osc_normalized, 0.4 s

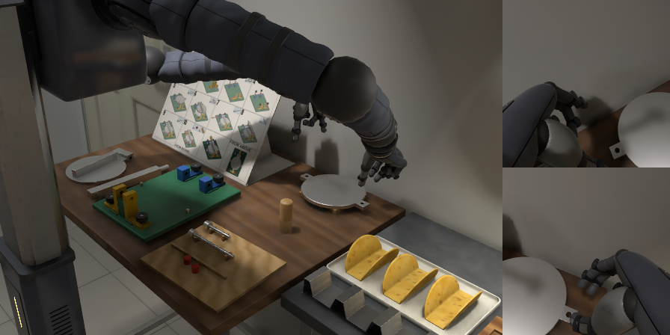R 552 -329 96, 0 34 -94, 100 -1 0, 31, tips 15 23 124, 24 70 126, 6 70 125, -10 41 66, -21 39 59. L 553 -135 148, 0 -14 -99, -100 0 0, 57, tips 15 1 126, 20 -96 127, 5 -47 96, -10 -41 65, -22 -39 60. Base. Camera -402 -988 699, 59 66 -46, 75 -66 0

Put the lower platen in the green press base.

[0.000, 0.000, 0.000, 0.000, 0.000, 0.000, 0.34, 0.000, 0.000, 0.000, 0.000, 0.000, 0.000, 0.000, 0.000, 0.000, 0.000, 0.000, 0.000, 0.000, 0.000, 0.000, 0.000, 0.000, 0.000, 0.000, 0.000, 0.000, -0.50, -0.002, 0.014, -0.005, -0.010, -0.006, -0.007, 0.007, 0.002, -0.048, 0.000, 0.000, 0.000, 0.000, 0.000, 0.000, 0.000, 0.000, 0.000]
